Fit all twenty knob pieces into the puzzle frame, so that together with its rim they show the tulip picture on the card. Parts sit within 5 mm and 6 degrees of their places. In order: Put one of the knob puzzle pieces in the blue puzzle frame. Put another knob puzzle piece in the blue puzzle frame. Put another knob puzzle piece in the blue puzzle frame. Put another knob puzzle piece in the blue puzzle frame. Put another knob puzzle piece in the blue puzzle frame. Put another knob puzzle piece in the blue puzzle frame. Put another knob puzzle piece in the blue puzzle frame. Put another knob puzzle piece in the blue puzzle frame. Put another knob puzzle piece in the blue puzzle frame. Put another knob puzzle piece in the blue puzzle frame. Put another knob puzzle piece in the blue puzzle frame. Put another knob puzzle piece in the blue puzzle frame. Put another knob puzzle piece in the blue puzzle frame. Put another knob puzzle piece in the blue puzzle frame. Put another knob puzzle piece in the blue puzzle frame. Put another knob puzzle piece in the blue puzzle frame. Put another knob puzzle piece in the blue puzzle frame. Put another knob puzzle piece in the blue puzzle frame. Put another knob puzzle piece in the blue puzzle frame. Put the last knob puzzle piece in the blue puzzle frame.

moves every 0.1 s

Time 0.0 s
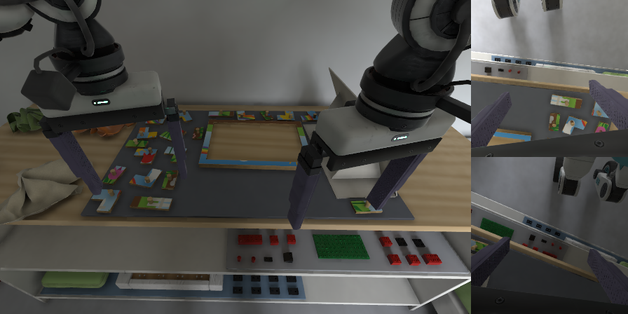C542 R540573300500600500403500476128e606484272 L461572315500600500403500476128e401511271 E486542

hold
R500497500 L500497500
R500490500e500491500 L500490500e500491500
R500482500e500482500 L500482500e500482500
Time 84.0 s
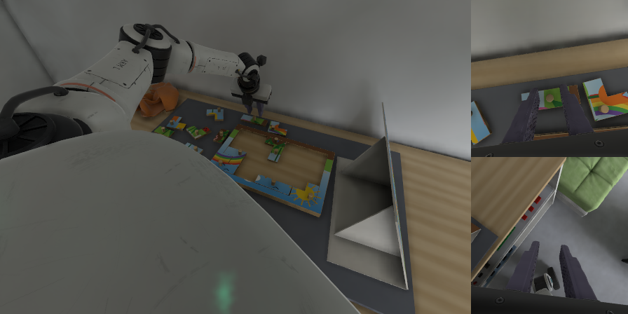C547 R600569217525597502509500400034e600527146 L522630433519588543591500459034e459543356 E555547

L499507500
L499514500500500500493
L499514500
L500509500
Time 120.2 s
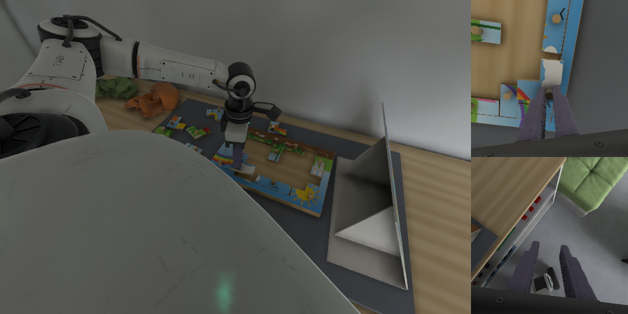C547 R599569217525597502509500400034e600527146 L504627362499600500481500402012e432538350 E555547

L509514500500505499500
L502519500
L500512500
L500503500
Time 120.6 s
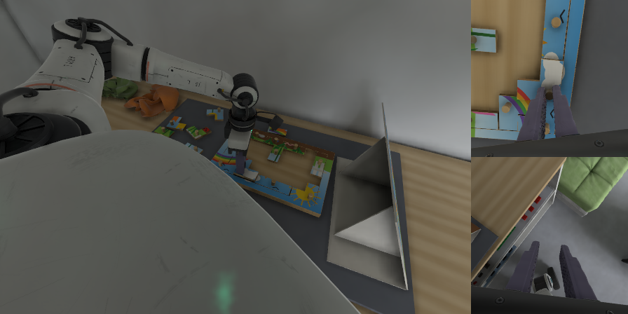C547 R599569217525597502509500400034e600527146 L506632362500600500478500402012e436539351 E555547

hold
hold
L500501500
L500503500
L500505500
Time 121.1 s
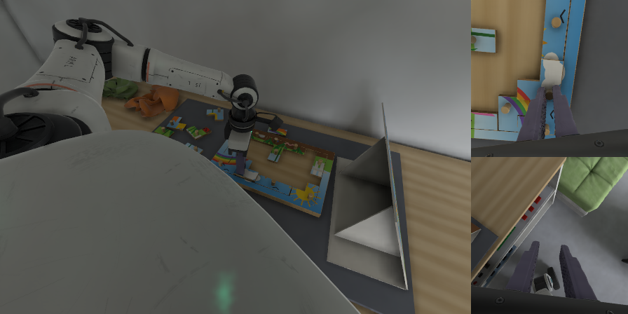C547 R599569217525597502509500400034e600527146 L506633362500600500479500402012e436540352 E555547

L500505500
L500505500
L500505500
hold
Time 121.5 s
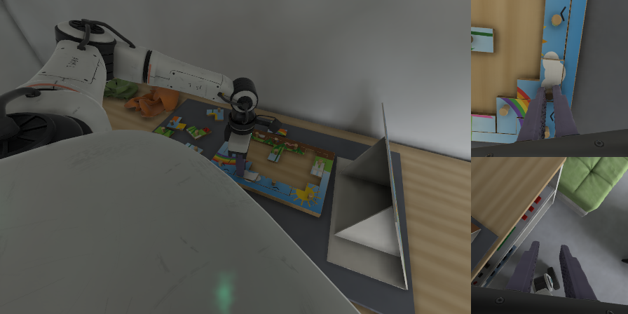C547 R600569217525597502509500400034e600527146 L506635362500600500479500402012e437540352 E555547

hold
L500497500
L500493500
L500494500
L500497500
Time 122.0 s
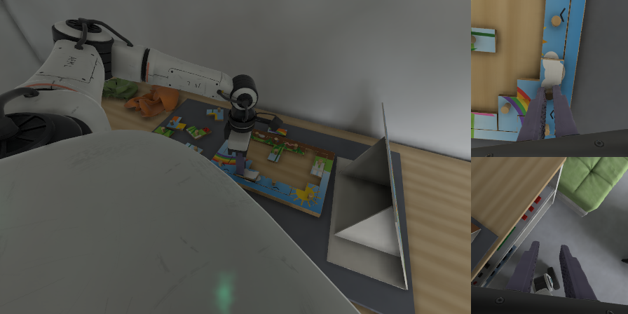C547 R599569217525597502509500400034e600527146 L506633362500600500479500402012e436540351 E555547

hold
hold
hold
L500503500
L500505500
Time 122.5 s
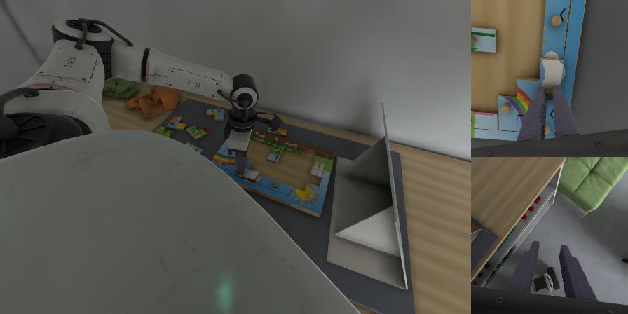C547 R600569217525597502509500400034e600527146 L506633362500600500479500402012e436540352 E555547

L500505501
L500505501
hold
L500502499
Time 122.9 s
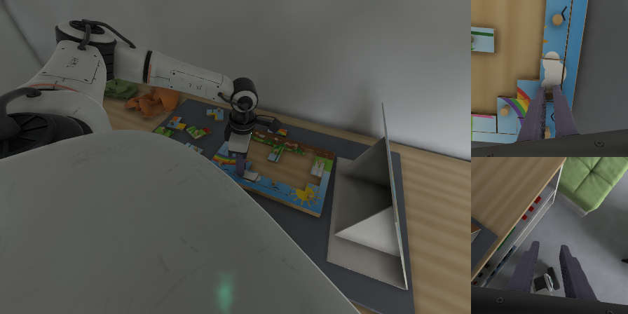C547 R599569217525597502509500400034e600527146 L506635362500600500479500402012e437540352 E555547

hold
hold
hold
L499500500499501501500
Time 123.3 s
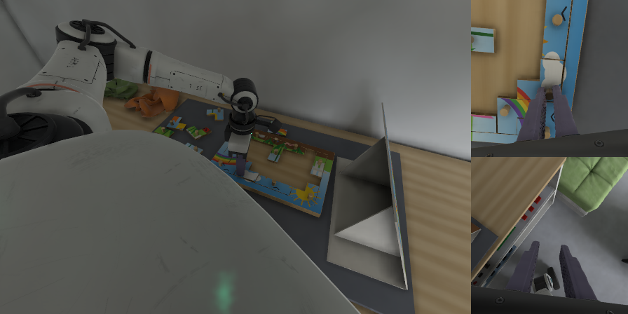C547 R599569217525597502509500400034e600527146 L506635362500600500478500402012e437540352 E555547

L498499500499501502500
L499500500500500503500
L500500500502500504500
L500501500502500505500
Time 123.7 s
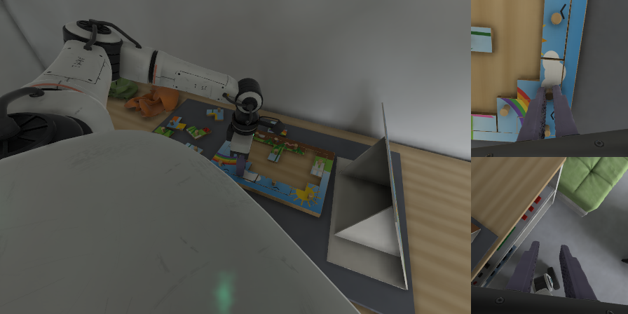C547 R599569217525597502509500400034e600526146 L506635362495600501478500403012e439540353 E555547

L500501500502500505500
hold
hold
hold
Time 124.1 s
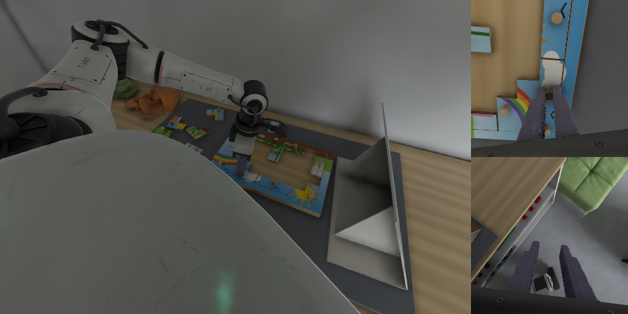C547 R599569217525597502509500400034e600527146 L506635362491600503478501403012e442541353 E555547

hold
L500501499
L499501499
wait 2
L500501500500500501510
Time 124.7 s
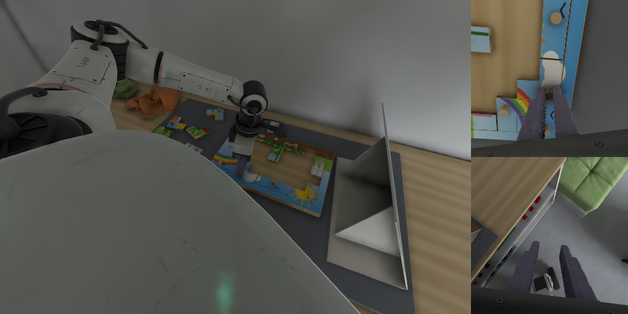C547 R599569217525597502509500400034e600527146 L505635362491600503478501403012e442541353 E555547

L500501500500500501509
hold
hold
hold
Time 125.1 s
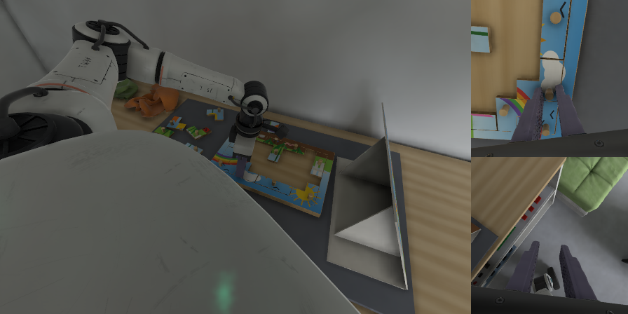C547 R599569217525597502509500400034e600527146 L505635362490600503478501403021e442541353 E555547

hold
L500498500
L500490500
L499482501
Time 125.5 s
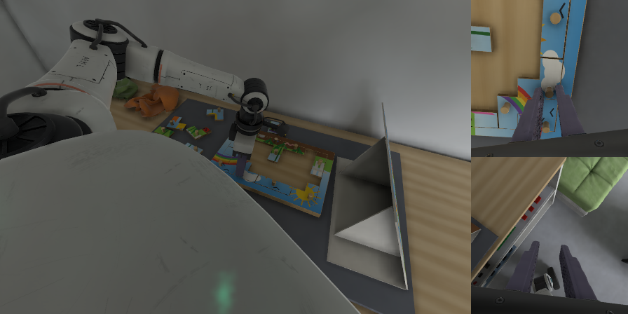C547 R599569217525597502509500400034e600527146 L505633362491600503478501403021e442540353 E555547

L495482506499499499500
L489486512499497499513
L481490523500495499500
L474493532500494498500
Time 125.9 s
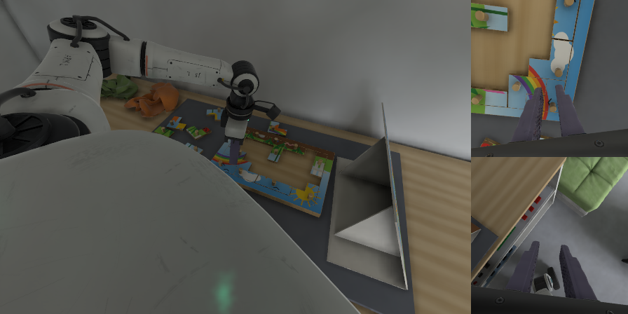C547 R599569217525597502509500400034e600527146 L499627369492600502483500401021e435539351 E555547

L469497537499493498500
L466500540500492498500
L465500542500492498500
L465500542500492498500
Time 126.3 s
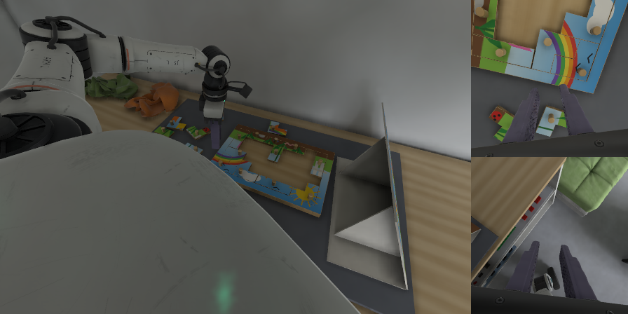C547 R599569217525597503509500400034e600527146 L484626388496600500495500400034e427538348 E555547

L465501542500492498500
L466501541501492498500
L470505537501493498500
L474510531501494499500
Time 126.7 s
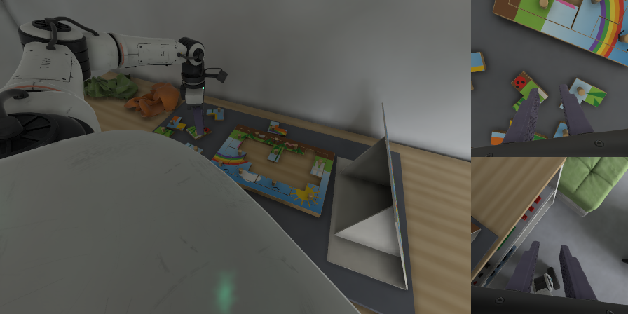C547 R600569217525597503509500400034e600527146 L470628405500600499506499400034e427539347 E555547

L481513522501496499500
L488513514501498499500
L495508507501499500500
hold
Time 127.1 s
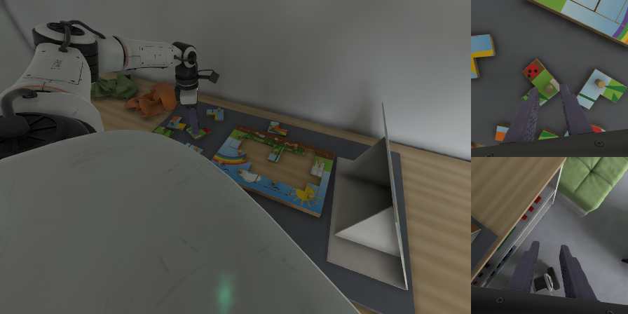C547 R599569217525597502509500400034e600527146 L466632410500600500510500400034e430540349 E555547

hold
hold
L500507500
L500513500500500500493
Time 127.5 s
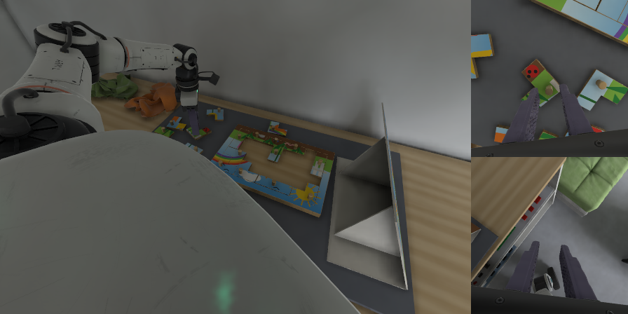C547 R600569217525597502509500400034e600527146 L466634410500600500510500400034e430540349 E555547

L501513500
L501509500
L500505500
hold
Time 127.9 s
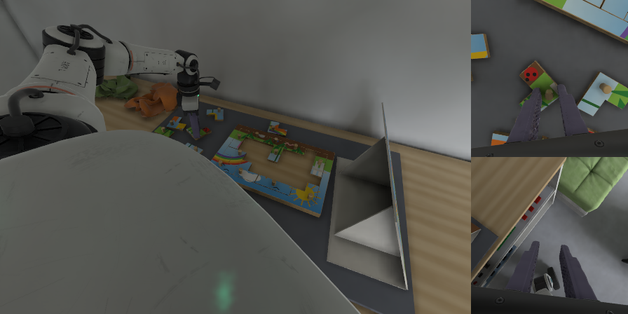C547 R599569217525597502509500400034e600527146 L466638410500600500510500400027e432541350 E555547

hold
L500499500500500500473
hold
hold
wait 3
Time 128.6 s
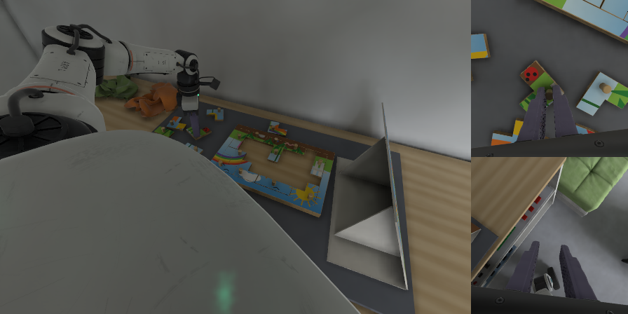C547 R599569217525597502509500400034e600527146 L466638410500600500510500400012e431541350 E555547

L500490500
L501479500
L507475497500499500500
L517477494500497500500
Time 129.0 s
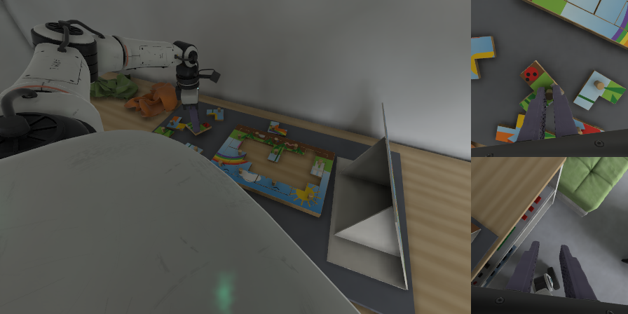C547 R600569217525597502509500400034e600527146 L467630410500600500510500401012e429540349 E555547

L529484490500496500500
L541491485500495500500
L548496482500494500500
L552499481499493500500
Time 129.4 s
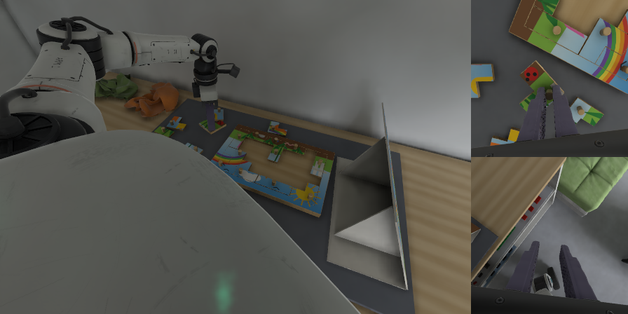C547 R599569217525597502509500400034e600527146 L484625403500600501518501402012e433539350 E555547

L553500481499493500500
L553501481500493500500
L553500481500493499500e530501508
L553500480500493499500e535499508
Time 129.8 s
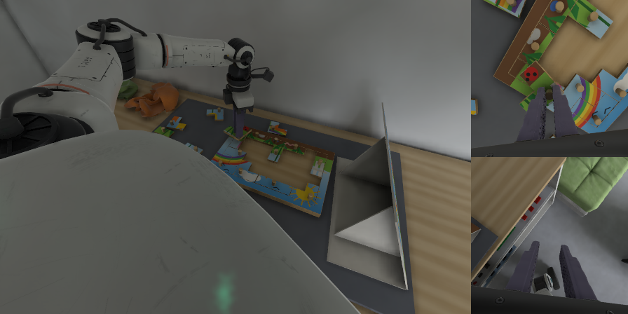C547 R599569217525597502509500400034e600526146 L507625395500600500529500404012e446541354 E555547

L553500481500493500500
L552500481500493500500
L552500481500493499500
L552500481500493499500
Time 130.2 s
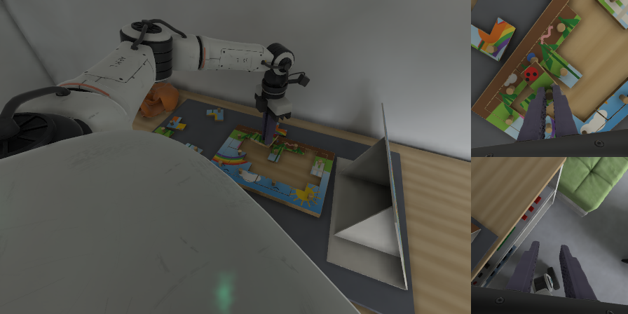C547 R599570217525597502509500400034e600527146 L531626386500600500539500408012e464542356 E555547

L553500481500493500500
L552500481501493500500
L547501483501494499500
L539501485500495499500
